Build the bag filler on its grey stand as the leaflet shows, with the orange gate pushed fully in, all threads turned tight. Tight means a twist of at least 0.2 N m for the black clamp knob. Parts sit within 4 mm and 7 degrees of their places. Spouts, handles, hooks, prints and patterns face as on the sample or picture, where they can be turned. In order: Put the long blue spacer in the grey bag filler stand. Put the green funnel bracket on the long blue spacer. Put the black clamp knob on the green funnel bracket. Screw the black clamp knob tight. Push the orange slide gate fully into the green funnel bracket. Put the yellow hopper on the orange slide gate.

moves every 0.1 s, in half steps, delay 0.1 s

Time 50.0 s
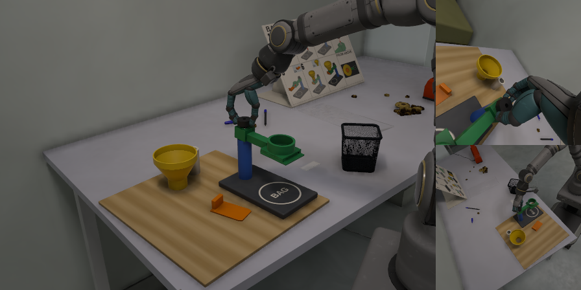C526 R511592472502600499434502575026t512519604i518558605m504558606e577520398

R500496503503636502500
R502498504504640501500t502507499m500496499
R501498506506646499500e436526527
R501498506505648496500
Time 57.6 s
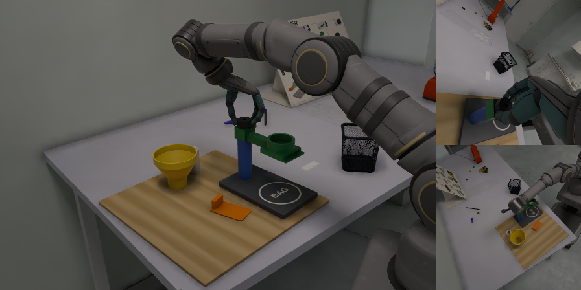C526 R512592473500600500600500503027t512519605i518558605m503558605e541548415

hold
hold
hold
R502498501500496500500t500505500i500498500m500499500
R502498501500490500500t499500500i500499500m500499500
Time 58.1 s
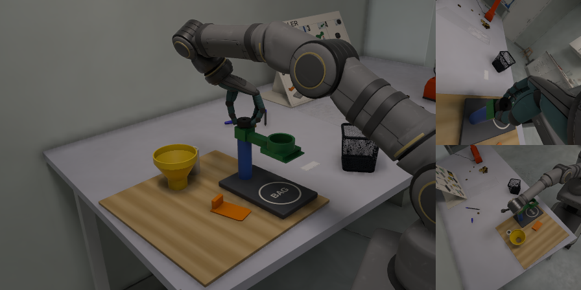C526 R512592473500600500600500502027t512519605i518558605m503558605e541548415

R502498501500478500500t500499500i500501500m500501500
R500500500500460500500t500499500i500502500m500502500
R499500502500424500500t500498500i500503500m500503500e545422464
R498500499500390500500t500498500i500503500m500504500
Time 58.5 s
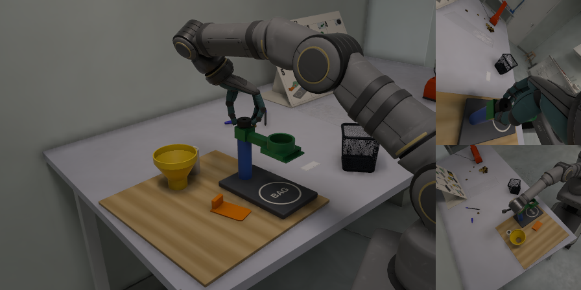C526 R512592474500600500598500520031t513516605i518560605m503560606e544542412

R498498499500364500500t500495499i500505500m500506500
R498498496500350500500
R498498496500346500500i500503500
R498500496500346500500t500499500
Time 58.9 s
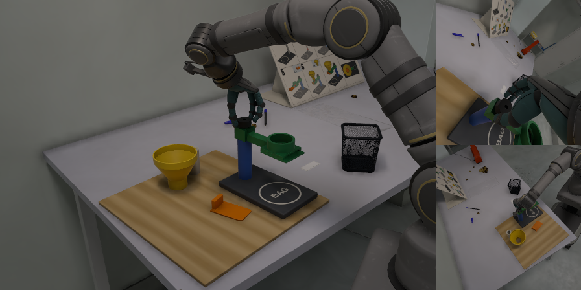C526 R511592474499600500566501575040t513512604i518564605m503565606e557526402

R499500494500348500500t500501500i500501500
R499500494500350500500
R498500496502358501500
R500500500503366502500e564492502
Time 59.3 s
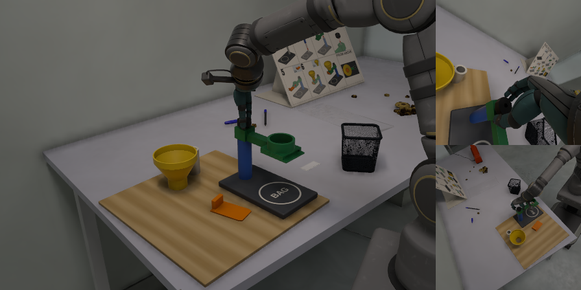C526 R511592472501600498491502600041t513512604i518565605m503566606e568519394

R500500503503370502500
R501498506503370502500
R499494504502364504500
R498490503499356507500e598574619
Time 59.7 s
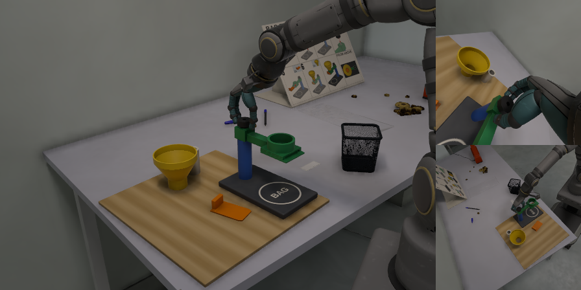C526 R511593472503600499429503570040t513513604i518565605m503566606e579521400

R500488503499356507500e582596627
R502490504497368508500e550602618
R505494504498390506500
R503500502498428503500
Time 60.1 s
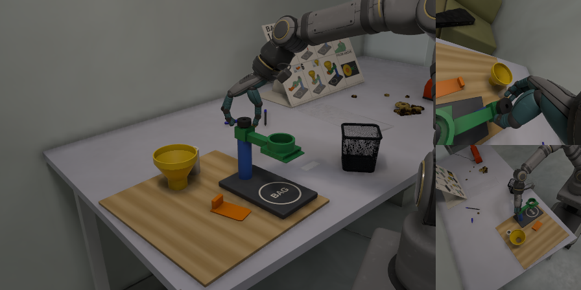C526 R511592472501600501400501498040t513513604i518565605m503566606e589534418

hold
R500500500499484502500
Rm501500500
hold
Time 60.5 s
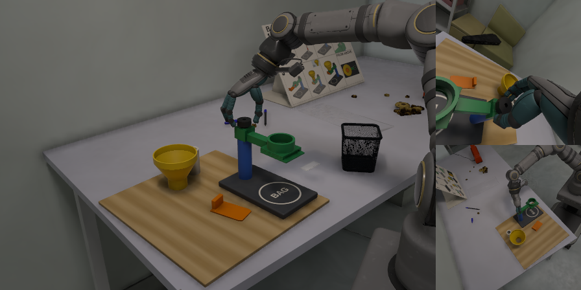C526 R511592472500600500402500481040t513513604i518565605m503566606e588539422

hold
R500500500500506500500t500504500i500496500m500495499
R500500500500516500500t500510500i500491500m500490499
R500500500500534500500t500512500i500488500m500488500
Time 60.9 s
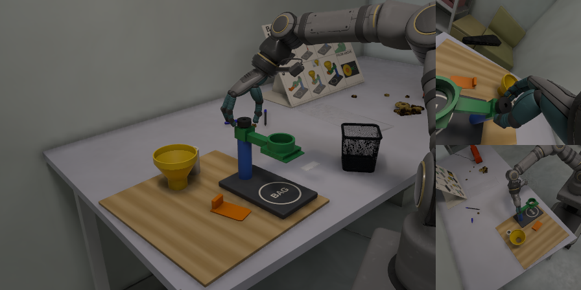C526 R512592472500600500401500485029t513518604i518560605m504559605e588538422

R499500502500556500500t500511500i500490500m500490500
R497500500500590500500t500501500i500500499m500502500
R499502502498618499500t501506498i499499499m500501499
R499504502498636499500t501507498
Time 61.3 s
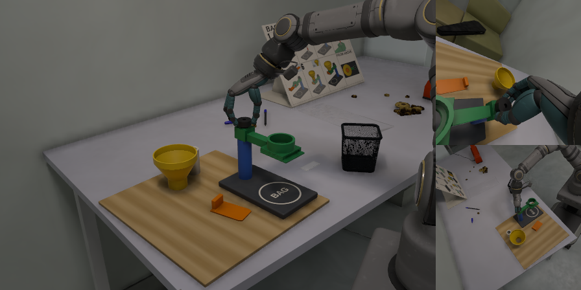C526 R511592472501600499405501531028t512518605i518558605m504559605e588529412

R500502503500642500500t501510498i500495499m500496499
R500498503503640500500i500494499m500495499
R500496503503636502500t502509499
R500496503503636502500
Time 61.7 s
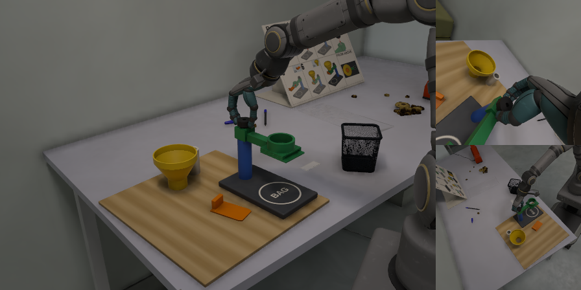C526 R511592472501600498451502587026t513520604i518558605m503559605e574519396

R499496504504640501500
R501496506506648499500
R501496506505652496500e428534540
R502496504505654496500
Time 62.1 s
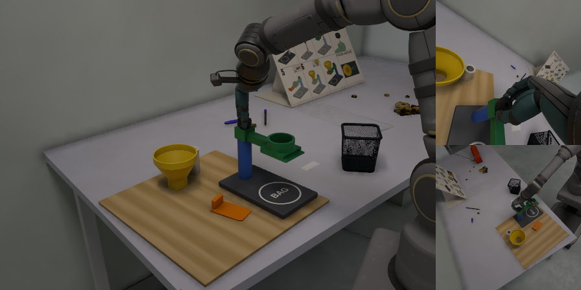C526 R511592473499600497515503599026t513520605i518558605m503558606e564520396

R502496504505656496500
R503498502504654495500
R503498502502654497500
R503498500501642496500
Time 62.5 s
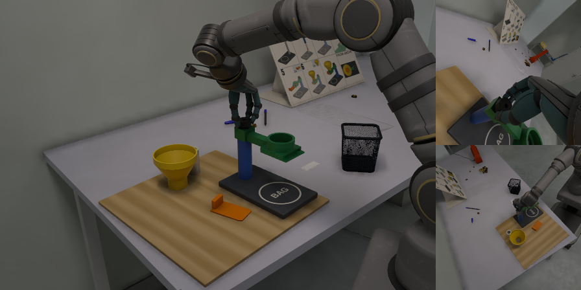C526 R511592473498600500582501557026t512518605i518557605m503557605e550531406

R502498497500620497500
R502498497500588497500
R502498497500552497500
hold
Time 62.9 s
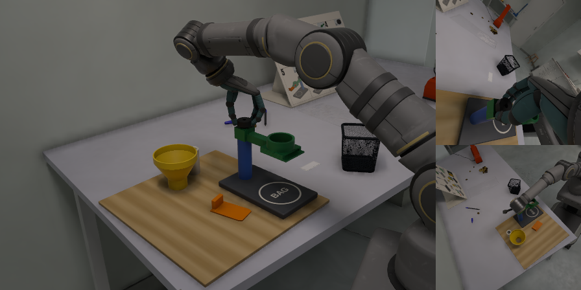C526 R512592473500600500600500504026t512518605i518557605m503557606e541546414

hold
hold
Rt501508499i500498500m500497499
hold
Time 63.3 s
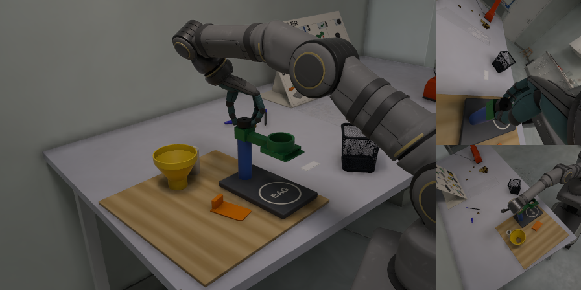C526 R512592473500600500600500502027t513518605i518557606m503557606e541548414

hold
R500498500500496500500t500506499m500498499
R500498500500490500500t500502500i500499500m500499500
R500498500500478500500t500499500i500501500m500501500
R500498500500458500500t500499500i500501500m500501500
R500498500499426502500t500498500i500502500m500502500e543424465
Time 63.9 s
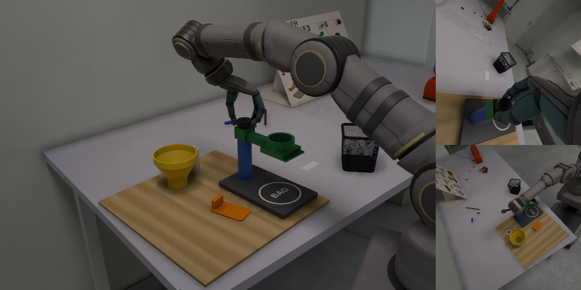C526 R512592473500600500599500511029t513517605i518558606m503558606e542544413

R499500502499392502500t500498500i500503500m500503500
R498500499500370500500t499495500i500506500m500506500
R497498498500356500500t499494499i500506500m500506500
R498498496500352500500t500497499
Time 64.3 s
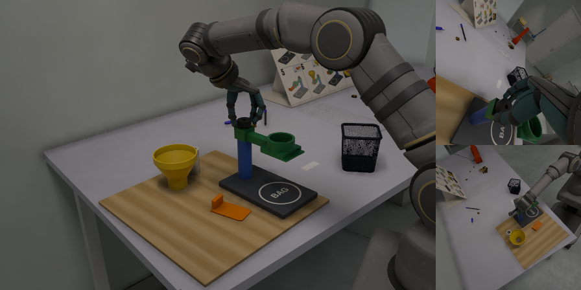C526 R511592474499600500575501566039t513512605i518564606m503564606e552530404

R498500496500350500500t500500499m500502499
R499500494500352500500
R499502494500352500500
R498500496502358501500t500501500
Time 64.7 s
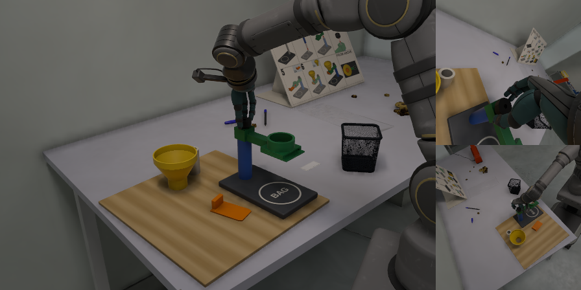C526 R511592473500600498515502599041t513512604i518566606m503566605e565520395

R500498500503366502500e565488497
R500498503503372502500
R502498504503374502500
R499496504502370504500
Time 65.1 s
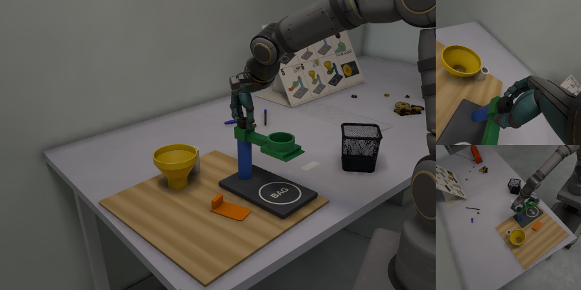C526 R511593472502600499439502579040t513513604i518566606m503566605e575519396

R498492503501364506500
R498490503499362507500
R500490503499372507500
R503494502498396506500e534582593
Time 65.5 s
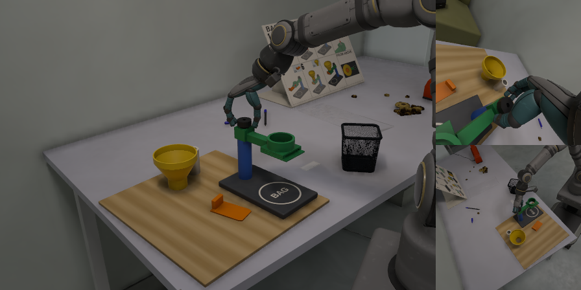C526 R511592472502600501402502520040t513513604i518566606m503566605e586528411

R503498502499432504500
hold
hold
hold
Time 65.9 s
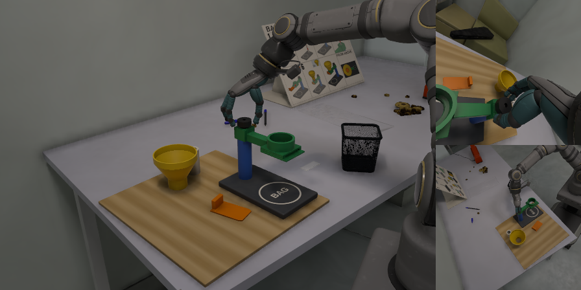C526 R512592472500600501400500492040t513513604i518566606m503566605e588535419

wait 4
R498500499
hold
hold
R498498499
hold
hold
hold
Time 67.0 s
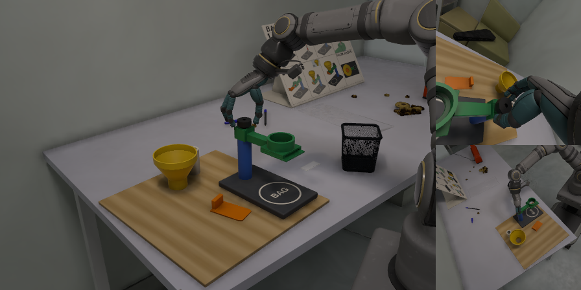C526 R511592472500600500400500491040t513513604i518566606m503566605e588535419

R499500502498506499500t500505500i499494499m500496500
R499500502498514499500t500510500i499489499m500490500
R499500502500534500500t500512500i500487499m500489500
R500500500500554500500t500508500i500489500m500488500
R498500499500576500500t500505499i500498500m500501500
